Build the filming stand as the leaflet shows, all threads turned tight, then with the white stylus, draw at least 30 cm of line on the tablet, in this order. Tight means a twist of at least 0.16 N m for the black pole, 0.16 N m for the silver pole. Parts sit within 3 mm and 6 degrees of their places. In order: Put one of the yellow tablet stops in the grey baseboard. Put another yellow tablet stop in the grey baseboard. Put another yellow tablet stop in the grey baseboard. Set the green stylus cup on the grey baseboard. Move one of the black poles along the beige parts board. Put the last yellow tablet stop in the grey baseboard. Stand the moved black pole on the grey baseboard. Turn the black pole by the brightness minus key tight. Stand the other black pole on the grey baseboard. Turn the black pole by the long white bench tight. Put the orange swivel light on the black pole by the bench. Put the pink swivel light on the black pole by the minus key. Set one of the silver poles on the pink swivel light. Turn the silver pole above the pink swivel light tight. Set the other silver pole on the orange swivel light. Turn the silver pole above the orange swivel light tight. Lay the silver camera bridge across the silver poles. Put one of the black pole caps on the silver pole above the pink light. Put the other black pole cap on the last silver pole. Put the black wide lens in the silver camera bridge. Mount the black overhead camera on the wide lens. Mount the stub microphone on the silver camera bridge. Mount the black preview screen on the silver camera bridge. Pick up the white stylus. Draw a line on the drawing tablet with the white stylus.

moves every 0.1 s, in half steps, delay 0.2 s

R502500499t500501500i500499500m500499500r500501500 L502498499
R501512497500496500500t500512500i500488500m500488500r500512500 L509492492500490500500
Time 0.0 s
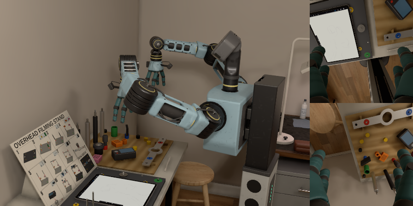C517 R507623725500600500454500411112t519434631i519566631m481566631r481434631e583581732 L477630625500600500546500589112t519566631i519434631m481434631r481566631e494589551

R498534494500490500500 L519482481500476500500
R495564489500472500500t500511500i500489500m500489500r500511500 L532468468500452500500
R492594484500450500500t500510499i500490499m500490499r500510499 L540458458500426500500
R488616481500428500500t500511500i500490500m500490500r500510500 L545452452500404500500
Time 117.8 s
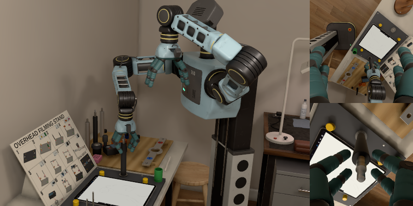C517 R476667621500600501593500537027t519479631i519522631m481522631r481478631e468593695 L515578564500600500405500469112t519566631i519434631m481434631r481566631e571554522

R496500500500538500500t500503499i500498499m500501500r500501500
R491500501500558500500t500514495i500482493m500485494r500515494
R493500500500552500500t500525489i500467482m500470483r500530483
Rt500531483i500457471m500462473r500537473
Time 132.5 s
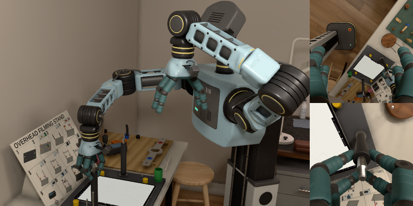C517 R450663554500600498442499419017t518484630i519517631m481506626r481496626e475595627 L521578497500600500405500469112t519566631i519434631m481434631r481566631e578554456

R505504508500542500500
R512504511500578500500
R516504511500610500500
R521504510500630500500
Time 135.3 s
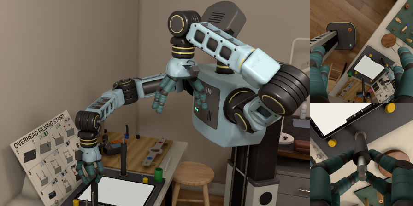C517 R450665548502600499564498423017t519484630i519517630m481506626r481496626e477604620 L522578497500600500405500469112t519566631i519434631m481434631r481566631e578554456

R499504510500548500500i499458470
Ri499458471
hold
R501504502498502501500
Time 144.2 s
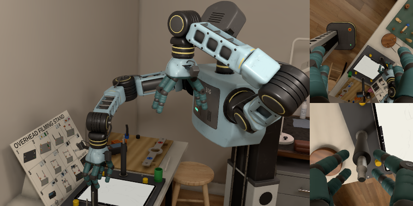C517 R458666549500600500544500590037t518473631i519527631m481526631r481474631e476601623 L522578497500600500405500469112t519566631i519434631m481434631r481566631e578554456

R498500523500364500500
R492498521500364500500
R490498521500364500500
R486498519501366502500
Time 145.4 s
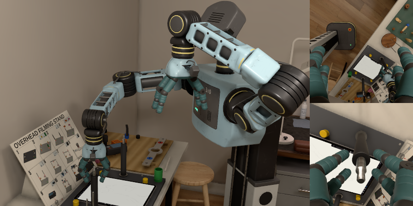C517 R453666556500600500401500490037t518473631i519527631m481526631r481474631e475597628 L521578497500600500405500469112t519566631i519434631m481434631r481566631e578554456

Rt500506500i500493500m500495500r500506500
R501500502501500502500t500512500i500487500m500489500r500512500
R503500501t500512500i500487500m500489500r500512500
R503500501501504502500t500506500i500494500m500491501r500505500
R503498501500510500500t500500499i500499499m500496500r500505500
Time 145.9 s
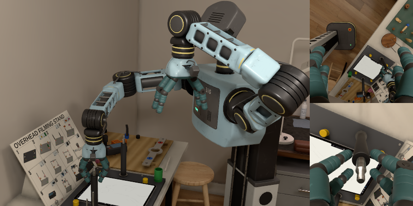C517 R453666556500600500401500489023t518481631i519519632m481520631r481480631e475597628 L521578497500600500405500469112t519566631i519434631m481434631r481566631e578554456

R506500501500526500500t500508497i500488495m500493497r500508497
R508500502500546500500t500519491i500471486m500478488r500524488
R514500500500578500500t500529485i500459474m500466477r500535476
R519498497498608501500t500531483i500456470m500468477r500532476
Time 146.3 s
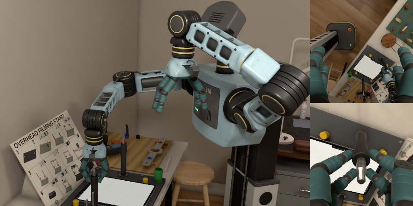C517 R453666556499600500400499498020t518482631i519518631m481512630r481488630e475597628 L521578497500600500405500469112t519566631i519434631m481434631r481566631e578554456

R522498493498628501500m500472479r500528478e501502497
R520498490498634501500r500528479e501504490
R517498486497636499500e500502486
R515498483497636499500e501506483
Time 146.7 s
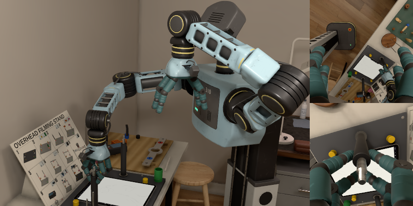C517 R456666555499600500419499558017t518484630i519517631m481505626r481496626e475598628 L521578497500600500405500469112t519566631i519434631m481434631r481566631e578554456

R510498482498638501500
R506498480500638500500
R500498478498636501500
R497498481498636501500
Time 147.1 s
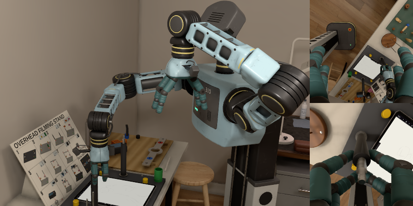C517 R458667552499600501488499599017t518484630i519517631m481505626r481496626e475599626 L521578497500600500405500469112t519566631i519434631m481434631r481566631e578554456

R493498481498636501500
R489498483498636501500
R487498487498636501500
R484498489498636501500
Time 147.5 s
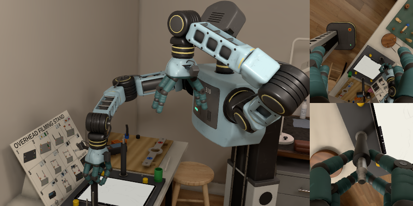C517 R457667548500600501565500576017t518484630i519517631m481505626r481496626e476601622 L521578497500600500405500469112t519566631i519434631m481434631r481566631e578554456

R481498493498636501500
R480498498498638501500
R481498503498638501500
R483498506499636503500
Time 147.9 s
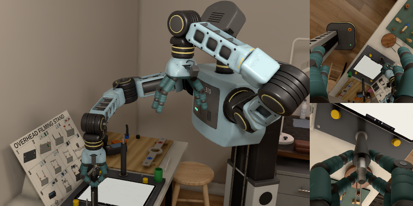C517 R454667547500600500600500505017t518484630i519517631m481505626r481496626e476602619 L521578497500600500405500469112t519566631i519434631m481434631r481566631e578554456

R483498511499636503500
R485498514499636503500
R489498516498638501500
R493498519500630500500
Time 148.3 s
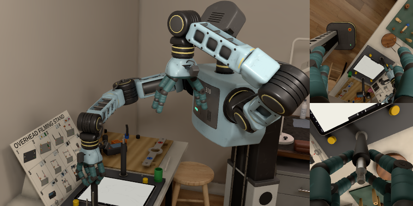C517 R450667548500600500571500430017t518483630i519517631m481505626r481496626e477604619 L521578497500600500405500469112t519566631i519434631m481434631r481566631e578554456

R497498514500592500500
hold
hold
R500498500
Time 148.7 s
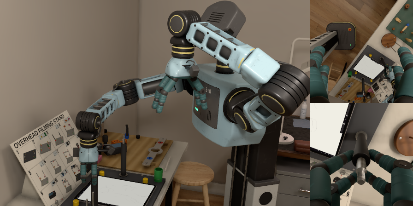C517 R449667551500600500511500401017t518483630i519517631m481505626r481496626e477605622 L521578497500600500405500469112t519566631i519434631m481434631r481566631e578554456

hold
Rt501523490i499465480m500478486r500522486
R499498498500494500500t500508497i500487495m500492496r500508496
R501498497500484500500t500499500i500501500m500501500r500499500
R501498494500468500500t499497500i500503500m500503500r500497500
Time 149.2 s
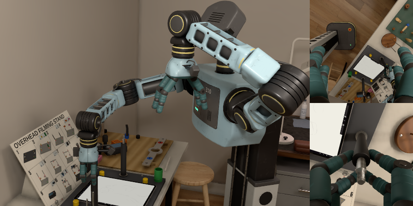C517 R449667551500600500507500400017t518483630i519517631m481505626r481496626e477605622 L522578497500600500405500469112t519566631i519434631m481434631r481566631e578554456

R503498493500450500500t500496500i500505500m500505500r500495500
R505498490500420500500t500491499i500510499m500514502r500486502
R510498486500392500500t501490499i500508499m500515503r500484503
R515498486500374500500t500495500i500505500m500514503r500486503
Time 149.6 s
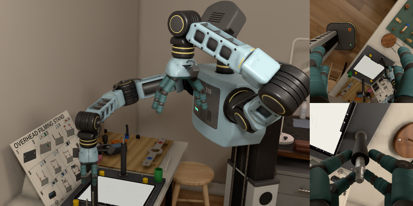C517 R449667550500600500523500403024t518479631i519519631m481508627r481492627e477605621 L521578497500600500405500469112t519566631i519434631m481434631r481566631e578554456

R519498488500366500500t500500501m500509502r500491502
R521500492500364500500r500495501
R521500496500364500500m500503501r500497501
R522498500500364500500t500501500
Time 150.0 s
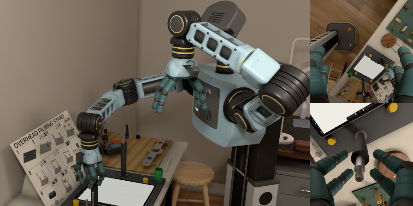C517 R451666547500600500574500433039t518471631i519527631m481522630r481478630e477604619 L522578497500600500405500469112t519566631i519434631m481434631r481566631e578554456

R522498505500366500500
R523500509500364500500r500499500
R520500513500364500500
R518500517500364500500
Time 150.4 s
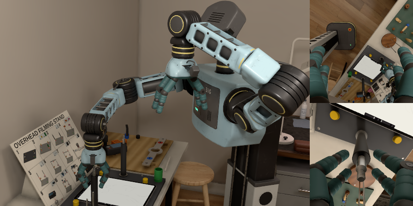C517 R455666546500600500598500519037t518473631i519527631m481526631r481474631e476602619 L521578497500600500405500469112t519566631i519434631m481434631r481566631e578554456

R515498519500366500500
R511498521500366500500
R506498525502366499500
R503500524502364499500
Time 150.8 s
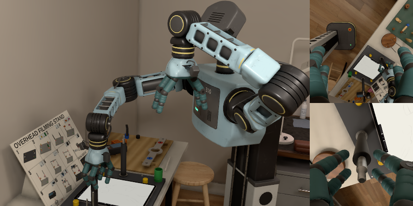C517 R458667548499600500553500585037t518473631i519527631m481526631r481474631e476601622 L522578497500600500405500469112t519566631i519434631m481434631r481566631e578554456

R498498523500364500500
R492498521500364500500
R490498521500364500500
R486500519502364499500
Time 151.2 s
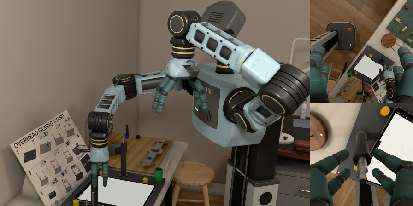C517 R458667552500600500474500597037t518473631i519527631m481526631r481474631e475600626 L522578497500600500405500469112t519566631i519434631m481434631r481566631e578554456

R485500514500364500500
R482498509500364500500
R481498507500372500500
R486498504500410500500
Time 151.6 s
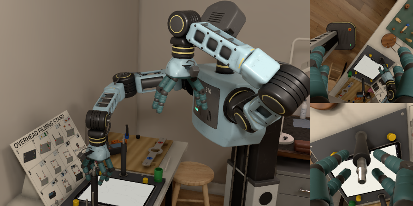C517 R456667555500600500412500547037t518473631i519527631m481526631r481474631e475598628 L521578497500600500405500469112t519566631i519434631m481434631r481566631e578554456

R495500503500454500500
hold
R501498502
R501498502
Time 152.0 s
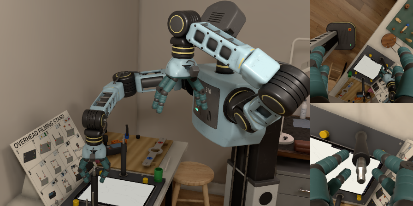C517 R453666556500600500401500490037t518473631i519527631m481526631r481474631e475598628 L521578497500600500405500469112t519566631i519434631m481434631r481566631e578554456

Rt500506500i500494500m500494500r500506500
Rt500512500i500488500m500488500r500512500
R501498502t500512500i500488500m500488500
R501498502500504500500t500504499i500494499m500495499r500505499
R502498503500510500500t500512495i500481492m500483493r500517493
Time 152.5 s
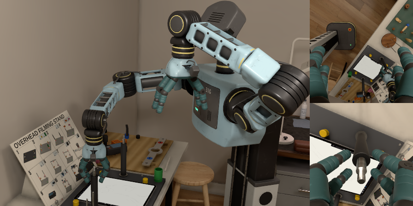C517 R453666556500600500401500489028t518478631i519522631m481522631r481478631e475597628 L521578497500600500405500469112t519566631i519434631m481434631r481566631e578554456

R504498502500526500500t500523488i500466480m500470482r500530482
R508498502500546500500t500529484i500460473m500464475r500536475
R514498500500578500500m500474480r500526481
R518496498500608500500t501529484i500459472m500473480r500527481e500500496
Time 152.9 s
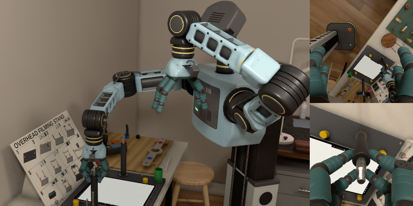C517 R453667556500600500400500495018t518483631i519517631m481506626r481494626e475598628 L521578497500600500405500469112t519566631i519434631m481434631r481566631e578554456

R520496494500626500500e501500497
R520496490500634500500e501502494
R516498485498636501500e500502486
R513498482498636501500e501504483
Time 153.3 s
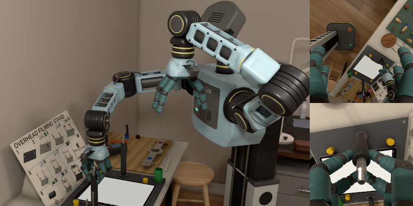C517 R456667555500600501413500549017t519483630i519517631m481505626r481495626e475598628 L521578497500600500405500469112t519566631i519434631m481434631r481566631e578554456

R510496482498636501500e502510480
R506496480498636501500e503510482
R500498478498636501500
R497498481498636501500
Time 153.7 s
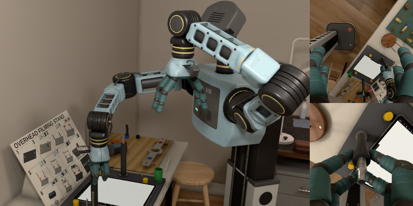C517 R458667552500600501476500597017t519484630i519517631m481505626r481495626e475599626 L522578497500600500405500469112t519566631i519434631m481434631r481566631e578554456

R493496481500636500500
R489496483500636500500
R484498486501636502500
R482498490499636503500
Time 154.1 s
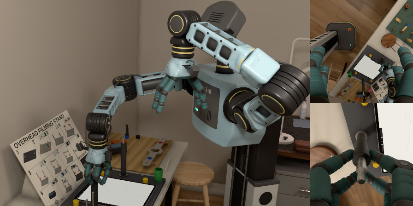C517 R457667549500600500555500583017t519484630i519517631m481505626r481495626e476600622 L521578497500600500405500469112t519566631i519434631m481434631r481566631e578554456

R481496496499636503500
R480496498499634503500
R481498503500634500500
R481496507500636500500
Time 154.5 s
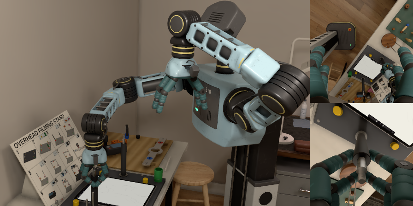C517 R454667547500600500599500516017t519484630i519517631m481505626r481495626e476602619 L522578497500600500405500469112t519566631i519434631m481434631r481566631e578554456

R483496511501636502500
R485496514501628502500
R490496511501590502500
R496496505500548500500
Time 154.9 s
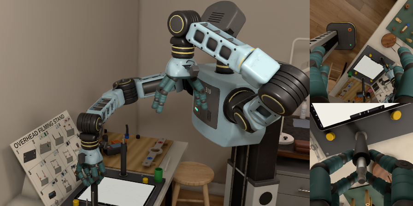C517 R451667548501600500579500439017t519483630i519517631m481505626r481495626e477603619 L521578497500600500405500469112t519566631i519434631m481434631r481566631e578554456

hold
hold
hold
Rt500522489i501467481m500479486r500521486
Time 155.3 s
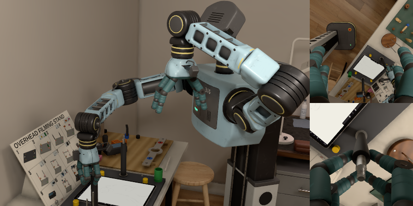C517 R449667549500600500550500413017t518484630i519516631m481505626r481495626e477604620 L521578497500600500405500469112t519566631i519434631m481434631r481566631e578554456

R504494502t500508497i500488495m500492496r500508496
Rt500499500i500501500m500501500r500499500
R504490502t501497500i500503500m500503500r500497500
R504472502t501496500i500505500m500504500r500495500
R503450505t501483500i500517500m500521503r500479503
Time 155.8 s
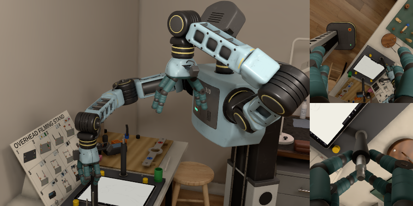C517 R449667548500600500549500413021t518481631i519518631m481507627r481494626e477604620 L521578497500600500405500469112t519566631i519434631m481434631r481566631e578554456

R503418512t500474499i500521500m500529504r500471504
R502392525t500482500m500527504r500473504
R505382552t500493500i500510500m500518502
R507386578500498500500r500491501
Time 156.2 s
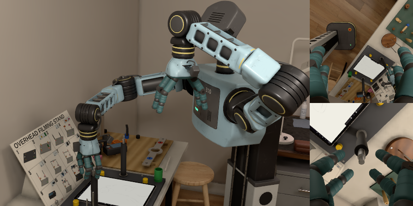C517 R449657549500600500549500413056t519462631i519534631m481526630r481473630e476601621 L522578497500600500405500469112t519566631i519434631m481434631r481566631e578554456

R511408607
R511432626m500502500
R511458640502498499500
R511480647502496499500m500501500r500499500
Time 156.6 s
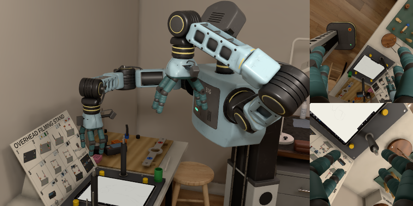C517 R451638563499600500550500413064t519459631i519540631m481539631r481461631e475593633 L522578497500600501405500469112t519566631i519434631m481434631r481566631e578554456

R513496651
R515508650
R514518648502498499500
R514526648
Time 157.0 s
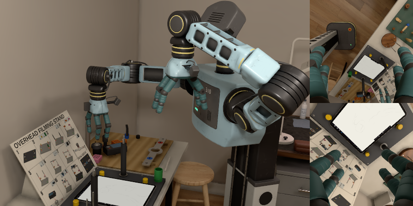C517 R453635588499600499551500414064t519460631i519540631m481539631r481461631e480592655 L521578497500600501405500469112t519566631i519434631m481434631r481566631e578554456

R513532646502496499500
R514536645
R515540642
R515542642502498499500
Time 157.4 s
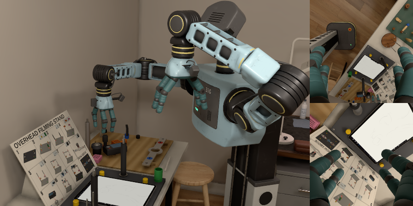C517 R455639613499600499552500415064t519460631i519540631m481540631r481460631e494592676 L521578497500600500405500469112t519566631i519434631m481434631r481566631e578554456

R514546641502498499500
R513548639502496499500
R513550636
R512552635
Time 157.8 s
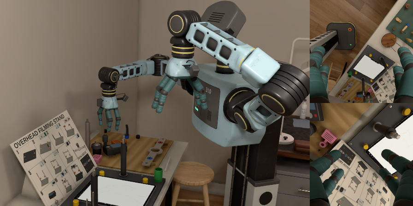C517 R457647638500600499554499416064t519460631i519540631m481540631r481460631e512589689 L521578497500600500405500469112t519566631i519434631m481434631r481566631e578554456

R512554635503498501500e563486521
R512558635e552494514
R513560632503498501500e541492509
R515562631e530494507
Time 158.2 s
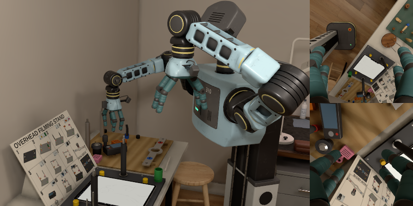C517 R459657662500600500555499417064t519460631i519540631m481540631r481460631e525585694 L521578497500600500405500469112t519566631i519434631m481434631r481566631e578554456

R513564629501498502500
R513566629501498502500
R512570627
R510572624503498501500
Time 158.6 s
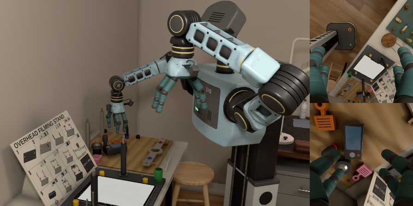C517 R462668685500600499556499417064t519460631i519540631m481540631r481460631e532584695 L521578497500600500405500469112t519566631i519434631m481434631r481566631e577554456

R510576617
R508574606503498501500
R508566580
R506552553
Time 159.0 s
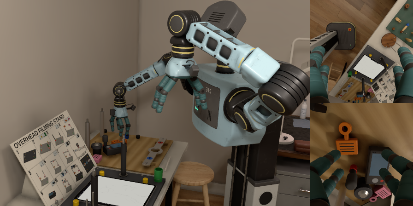C517 R464681706501600499557499418064t519460631i519540631m481540631r481460631e529586695 L521578497500600500405500469112t519566631i519434631m481434631r481566631e577554456

R503532527
hold
hold
hold
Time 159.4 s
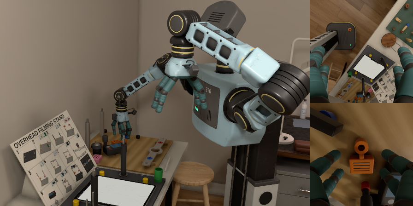C517 R465690716500600500557500418064t519460631i519540631m481540631r481460631e523590693 L521578498500600500405500469112t519566631i519434631m481434631r481566631e578554456

hold
hold
R502500496
R503500493
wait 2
